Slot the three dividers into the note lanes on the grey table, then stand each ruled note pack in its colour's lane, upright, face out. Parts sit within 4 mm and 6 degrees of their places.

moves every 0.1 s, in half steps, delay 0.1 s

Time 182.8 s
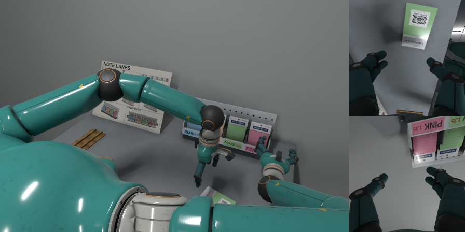C533 R593641409542512590411488543082t500450645i512549647m488549647e576591296 L529654387501600508444507418085t500552645i512450647m488450647e457578399

L509550484
L502530494497500501500
L500512500
hold
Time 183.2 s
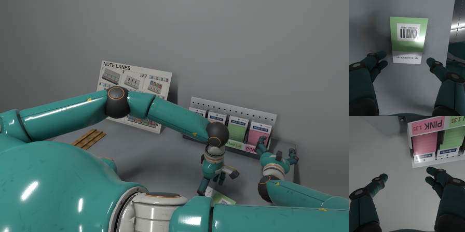C533 R592641409542512590411488543082t500450645i512549647m488549647e576591296 L532666381500600501437501422085t500552645i512450647m488450647e461588396

L499500502
hold
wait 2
L500512500
L500524500
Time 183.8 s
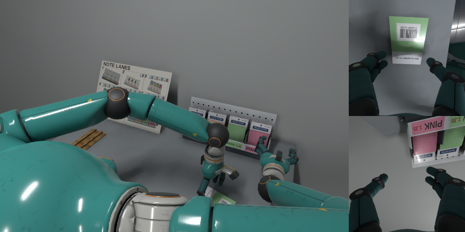C533 R593641409542512590411488543082t500450645i512549647m488549647e576591296 L532666381501600501438501422085t500552645i512450647m488450647e460588396

L500528500
L500526500
L500524500
L500518500
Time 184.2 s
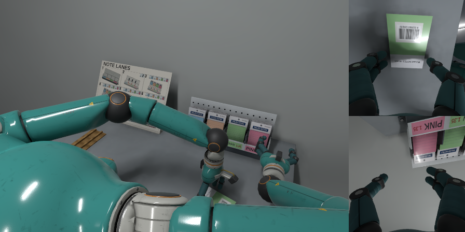C533 R593641409542512590411488543082t500450645i512549647m488549647e576591296 L532671382501600501438501422085t500552645i512450647m488450647e461591396

L500512500500498500500
L500506500
hold
Li500499500m500499500
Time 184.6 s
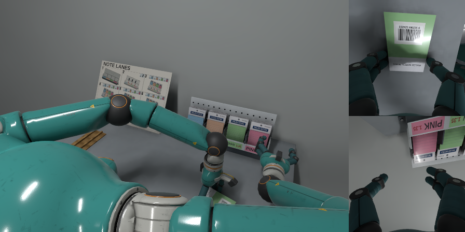C533 R592641408542512590411488543082t500450645i512549647m488549647e576591296 L532674381501600501438501421085t500552645i512450647m488450647e461593395

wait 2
Lt500495500i500504500m500504500
Lt500488500i500512500m500512500
hold
Lt500496500i500512500m500512500
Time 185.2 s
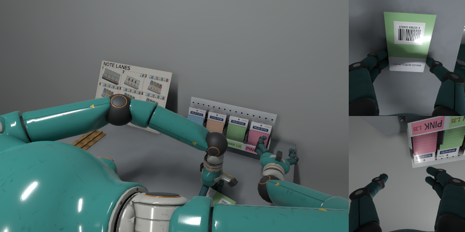C533 R592641408542512590411488543082t500450645i512549647m488549647e576591296 L532674382501600501438501421077t500548646i512454647m488454647e461593395

Lt500499500i500502500m500502500
Lt500494500i500504500m500504500
Lt500488500i500506500m500506500
hold
Lt500487499i500510499m500509499
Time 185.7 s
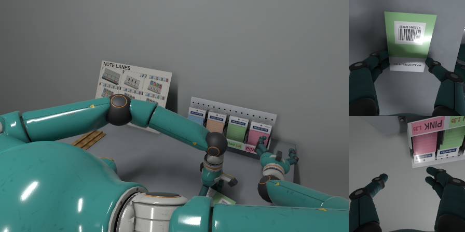C533 R592641408542512590411488543082t500450645i512549647m488549647e576591296 L532674382501600501438501421076t500548646i512455647m488455647e461593395

Lm500510499
hold
Rt500499500i500501500m500501500 Li500510500m500510500
L500496500
L499486502497498501500
R495498502m500501500 L499460508491492500500
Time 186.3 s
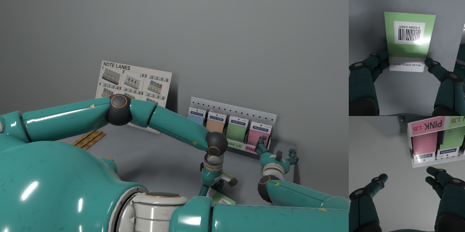C533 R593641408542512590411488543083t500449646i512549647m488549647e576591296 L532673382501600501438501421075t500547646i512455647m488455646e461593395

R487494505502498501500 L497436518484482502500
R469486521507492503500 L489422535466460503500
R451478542515486506500e504512526 L482418551449438502500
R440470563526474516500e505522535 L477420564444430498500e428488595
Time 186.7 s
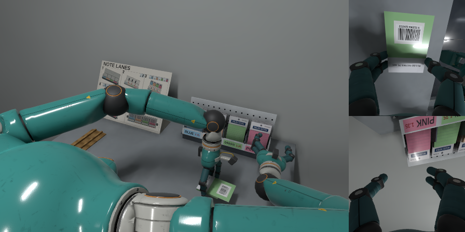C533 R588639412538509592409485539084t500449646i512550647m488550647e576591297 L530659387502598482458484411073t500546645i512456647m488456647e457588402

R434462578536462522500 L471424568447434492500e409490600
R425460572536456527500 L462428567453444484500e389496600
R415464561533450530500 L455430570458454475500
R403470543528448532500 L442432573463472464500
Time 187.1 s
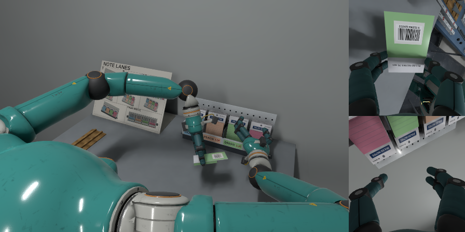C533 R572630427511490599408462506084t500449646i512550647m488550647e577598305 L524642400526584452497451413073t500546645i512456647m488456647e438586423

R394474524523448532500 L432436577468490453500
R388478502518446534500e497520527 L421450572471510446500
R385482483515446535500e498512525 L414462563477524447500
R386490466510444537500 L423472547484524461500
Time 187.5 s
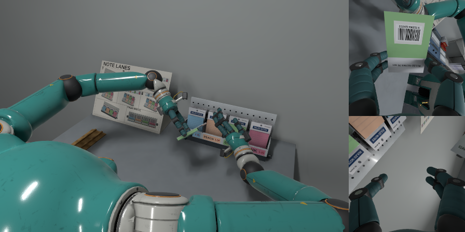C533 R544624430474470592429441461084t500449646i512550647m488550647e576606313 L506628417553553434474436428073t500546645i512456647m488456647e402600439

R392496453506444535500 L440478528490518478500
R400498444502450531500 L466484514495510491500
R410502441500458526500 L487492505497504497500
R428502449499472517500 L497498503
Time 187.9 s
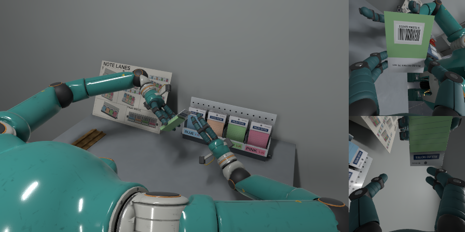C533 R524623420453460579461430441084t500449646i512550647m488550647e576609315 L498624421552544427461436434073t500546645i512456647m488456647e396603439

R446502464499486506500
R467498481
R485496495500498500500
R496498500
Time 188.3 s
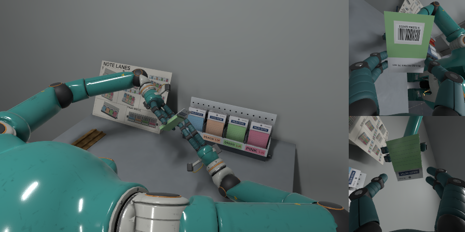C533 R513623413448458574470427438084t500449646i512550647m488550647e575611314 L497624422552543427461436434073t500546645i512456647m488456647e396604439

hold
hold
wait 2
R497500501505504504500
R495500502508508508500
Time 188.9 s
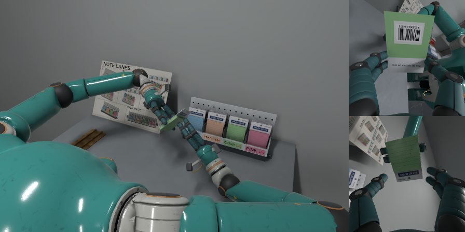C533 R513623413448457574471428438084t500449646i512550647m488550647e575611314 L497624422552543427461436434073t500546645i512456647m488456647e396604439

R489496510504506506500
R485488520501502503500
R483484525502500501500
R483484525
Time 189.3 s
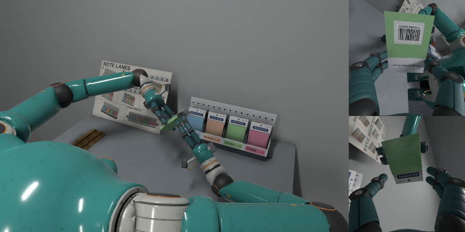C533 R510621417452453574471429436084t500449646i512550647m488550647e574615318 L497624422552543427461436434073t500546645i512456647m488456647e396604439

R488488519
R492490514
hold
R497498503
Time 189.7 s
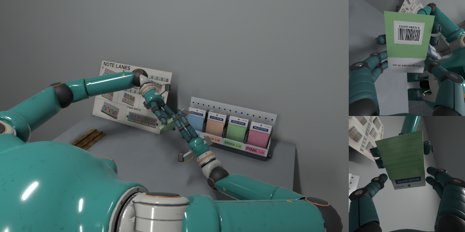C533 R508619420452453574471429436084t500449646i512550647m488550647e574616321 L497624422552543427461436434073t500546645i512456647m488456647e396604439

hold
R500500500
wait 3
Rt500505500i500496500m500496500
Rt500512500i500488500m500488500
Rt500512500
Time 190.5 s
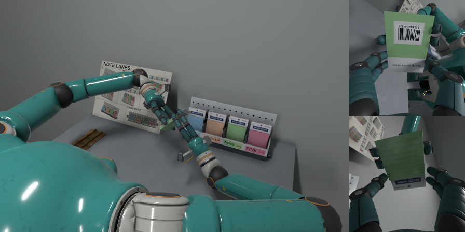C533 R508619420452453574471429436080t500451646i512548647m488548647e574616321 L497624422552543427461436434073t500546645i512456647m488456647e396604439

Rt500497500i500488500m500501500
Rt500499500i500499500m500501500 Lt500488499i500510499m500510499
Rt500504500i500496500m500499500
Rt500512499i500495499m500493499
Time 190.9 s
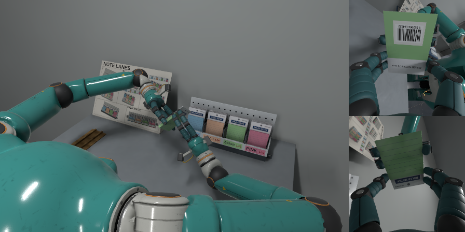C533 R508619420452453574471429436074t500452646i512542647m488545647e574616321 L497624422552544427461436434071t500545645i512457647m488457647e396604439

Rt500510499
Rt500512499i500488499m500492499
Rt500512499i500486499m500493500
Ri500485499
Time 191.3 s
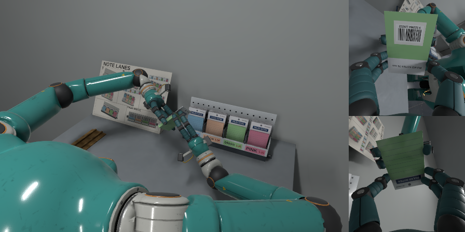C533 R508619420452453574471429436067t500457645i512544647m488538646e574616321 L497624422552543427461436434071t500545645i512457647m488457646e396604439

Rt500509499i500488499m500498500
Rt500503500i500496500m500502500
Rt500499500i500501500m500504500
Rt500498500i500502500m500505500
Rt500497500i500504500m500506500
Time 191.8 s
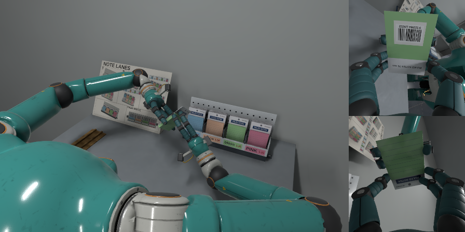C533 R508619420452453574471429436068t500455645i512545647m488535646e574616321 L497624422552543427461436434071t500545645i512457647m488457646e396604439

Rt500496500i500505500m500506500
Rt500493500i500506500m500512500
Rt500495500i500502500
hold
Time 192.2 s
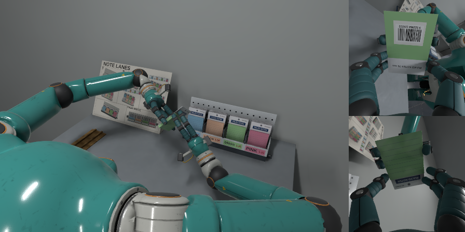C533 R508619420452453574471429436077t500451646i512549647m488542646e574616321 L497624422552543427461436434071t500545645i512457647m488457646e396604439

hold
Rt500501500
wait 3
R499498502496502498500
R498496504494504498500
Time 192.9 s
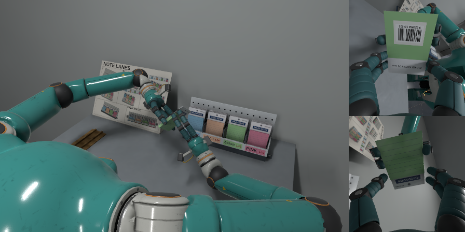C533 R508619420452453574471429436083t500449645i512550647m488549646e574616321 L497624422552543427461436434071t500545645i512457647m488457646e396604439

R497496503494504498500
hold
hold
hold
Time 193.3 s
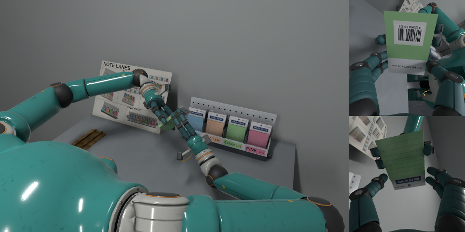C533 R507618421453456577469427439083t500449645i512550647m488549646e574615320 L497624422552543427461436434071t500545645i512457647m488457646e396604439

Rt500508500i500492500m500490501
R500498500t500512500i500488500m500487501
Ri500488500m500487500
Rt500495500i500499500m500488500
Rt500499500i500499500m500498500
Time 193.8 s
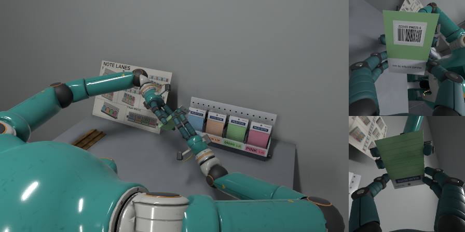C533 R507618421453456577469427439070t500455646i512543647m488541647e574615320 L497624422552543427461436434071t500545645i512457646m488457646e396604439

Rt500505500i500496500m500497500
Rt500511499i500492499m500494498
Rm500492498
Rt500511499i500489499m500489498
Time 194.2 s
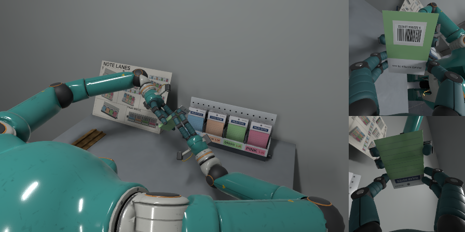C533 R507618421453456577469427439070t500454646i512542647m488540647e574615320 L497624422552543427461435434071t500545645i512457646m488457646e396604439

Rt500511499m500488499
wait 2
Lt500494500i500505500m500505500
Lt500501500i500500501m500500501
Lt500502500i500499500m500499500
Lt500503500i500498500m500498500
Lt500503500i500497500m500497500
Lt500503500i500496500m500496500
hold
R500500500
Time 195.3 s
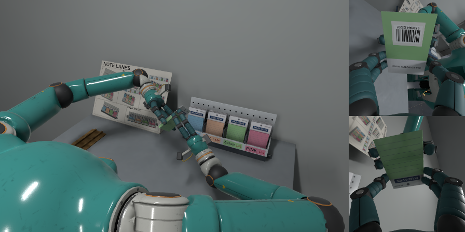C533 R507618421453456577469427439069t500454645i512541647m488539647e574615320 L497624422552543427461436434081t500550645i512452647m488452647e396604439

R502502496498502499500 L498498504
R505504493e502492494 L497496507
R520508489498508499500e505488485 L485488515
R542514483494518498500 L467478527
R563514490492532494500 L450472515
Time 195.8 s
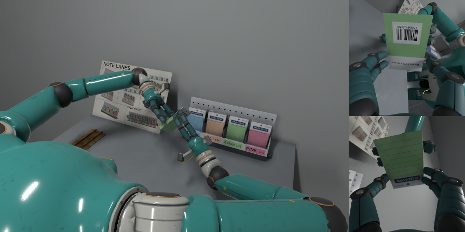C533 R509619420455458579466426441069t500454645i512541647m488539647e574613318 L496623423552543427461436434082t500550645i512451647m488451647e396603439

R580510511491550490500 L440474483e436484503
R588506529487560484500 L441480466e430484500
R588504538482560475500 L449484467
R590504543478556466500e505468513 L462488477
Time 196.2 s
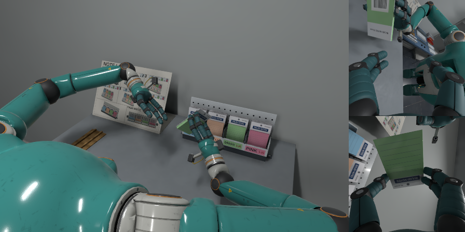C533 R526622422481467592444426462069t500454645i512541647m488539647e575611311 L484617422553544427461436434082t500550645i512451647m488451647e383599440

R589502547471550461500e503456523 L479490489
R585504550464546456500e503454529 L490496498
R584506552459542454500e499452539
R581516555454538454500e496454549 L500502500
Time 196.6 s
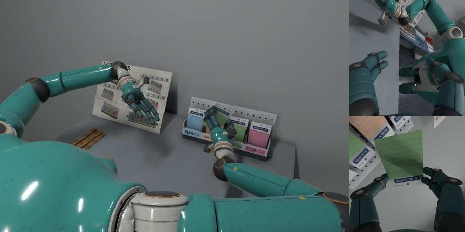C533 R546623432512487598417444502069t500454645i512541647m488539647e576603316 L478615419553543427461436434082t500550645i512451647m488451647e377598439

R575514559452532455500e490454559
R559526554456526466500e486468562
R543526547469518480500
R525528533481510489500
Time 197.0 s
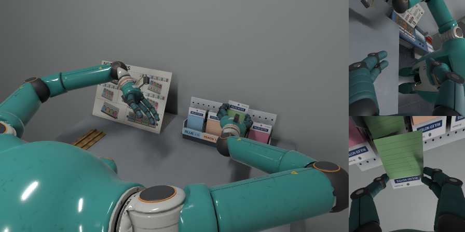C533 R564628445536514592409482538069t500454645i512541647m488539647e573594330 L478615419552543427461436434082t500550645i512451647m488451647e377598439

R512516518491506496500
R503506508496502498500
hold
hold
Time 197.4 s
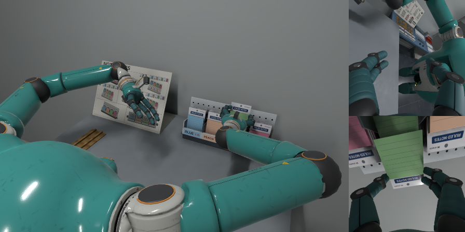C533 R567632449540518590410488542069t500454645i512541647m488539647e573595333 L478615419552543427461435434082t500550645i512451647m488451647e377598439

hold
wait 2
R494508489509502495500
R491516481519502491500
R491526490519500491500
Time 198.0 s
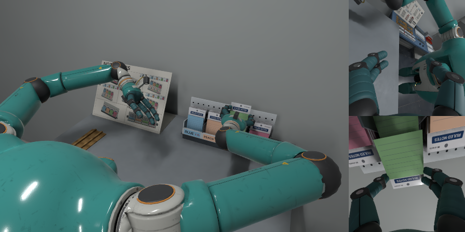C533 R566632448541515590410488543069t500454645i512541647m488539647e573596333 L478615419552543427461436434082t500550645i512451647m488451647e377598439

R499534502517500492500
R502548505
R502560505e492536514
R501554503e493528512
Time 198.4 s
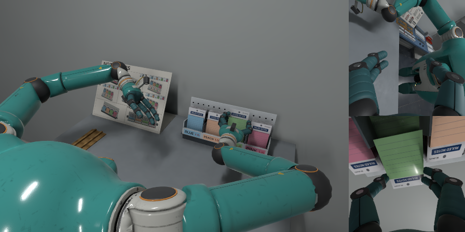C533 R566641447541503591410488541069t500454645i512541647m488539647e571608335 L478615419552543427461435434082t500550645i512451647m488451647e377598439

R502544501e494524508
R500526500
R500514500
hold
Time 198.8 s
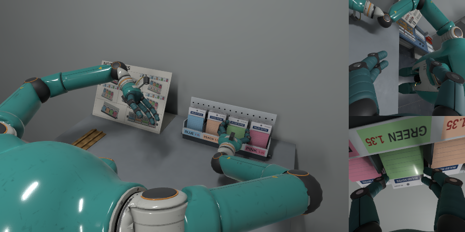C533 R566649447541503591410488541069t500454645i512541647m488539647e570611336 L478615419552543427461435434082t500550645i512451647m488451647e377599439

R500502500
hold
hold
hold
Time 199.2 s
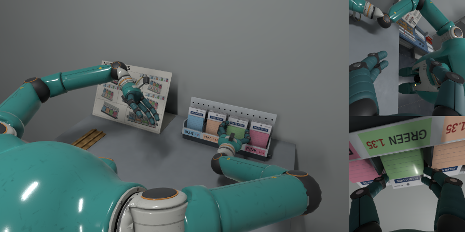C533 R566650448541503591410488541069t500454645i512541647m488539647e570612336 L478615419552543427461436434082t500550645i512451647m488451647e377599439

Rt500509499i500493499m500492499
Rt500503500i500498500m500497500
Rt500499500i500501500m500501500
Rt500498500i500502500m500502500
Rt500497500i500503500m500504500
Rt500497500i500503500m500504500
hold
Rt500501500i500503500m500505500
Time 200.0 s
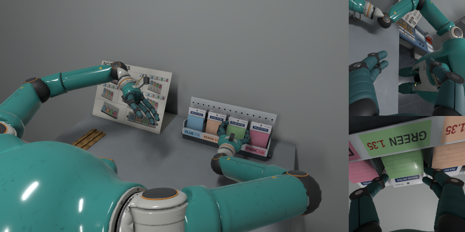C533 R566650447541503591410488541076t500451645i512544647m488542647e570612336 L478615419552543427461435434082t500550645i512451647m488451647e377599439

R498500499i500502500m500504500
R496498494
R492494483
R483482460
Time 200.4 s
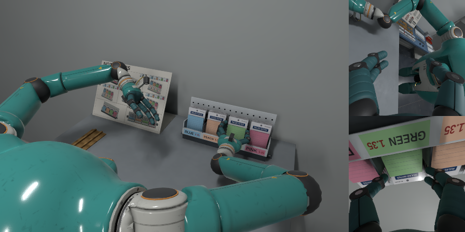C533 R565650447541503591410488541078t500451645i512547647m488547647e570612336 L478615419552543427461435434082t500550645i512451647m488451647e377599439

R471470437
R462454421e520464450
R461444418e518456449
R466444428e514460454
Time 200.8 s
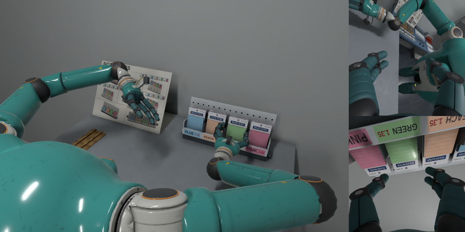C533 R560643434541503591410488541078t500451645i512547647m488547647e574607328 L478615419552543427461435434082t500550645i512451647m488451647e377599439

R474456445e509472465
R484474467e505482478
R492486483
hold
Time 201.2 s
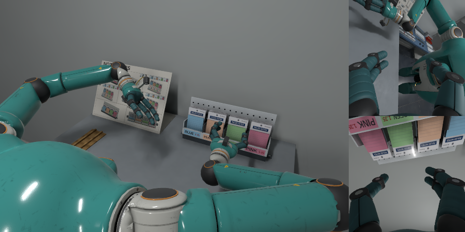C533 R553633422541503591410488541079t500451645i512547647m488547647e576600319 L478615419552543427461436434082t500550645i512451647m488451647e377598439

hold
hold
hold
hold
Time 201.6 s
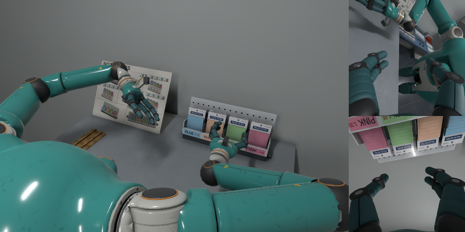C533 R553633421541503591410488541079t500451645i512547647m488547647e576600319 L478615419552543427461435434082t500550645i512451647m488451647e377598439

hold
hold
hold
hold
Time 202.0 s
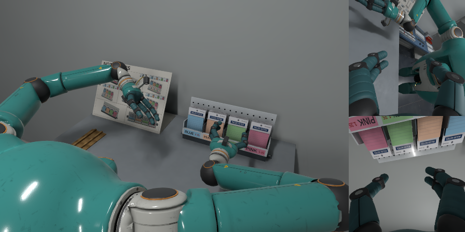C533 R553633421541503591410488541079t500451645i512547647m488547647e576600319 L478615419552543427461436434082t500550645i512451647m488451647e377598439

hold
hold
hold
hold
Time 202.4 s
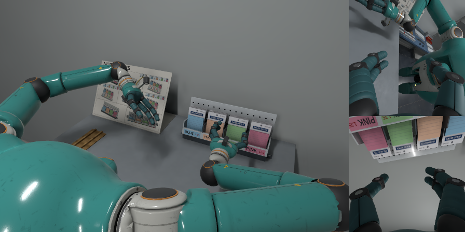C533 R553633421541503591410488541079t500451645i512547647m488547647e576600319 L478615419552543427461436434082t500550645i512451647m488451647e377598439

done
